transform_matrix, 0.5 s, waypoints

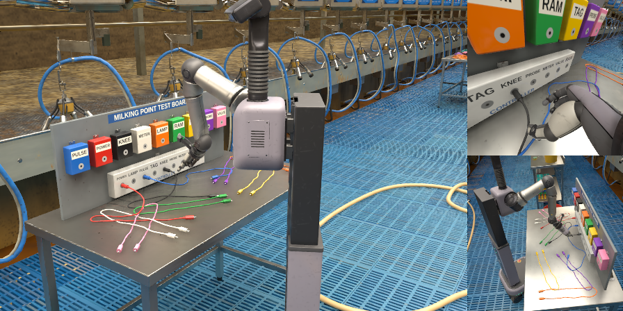R 389 -409 894, 63 4 -78, -10 -99 -13, 29, tips 13 11 104, 12 68 105, 5 37 62, -9 34 55. Base. Camera -14 1433 1530, 9 -95 -30, -100 -10 0
matrix: 0.770 -0.100 0.631 0.389 -0.157 -0.987 0.036 -0.409 0.619 -0.127 -0.775 0.894; gripper: 0.029; thumb: 0.013 0.011 0.104; index: 0.012 0.068 0.105; middle: 0.005 0.037 0.062; ring: -0.009 0.034 0.055
base: 0.000 0.000 0.000

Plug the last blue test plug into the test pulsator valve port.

matrix: 0.696 0.469 0.543 0.266 0.343 -0.883 0.322 -0.531 0.630 -0.038 -0.775 0.874; thumb: 0.013 0.010 0.104
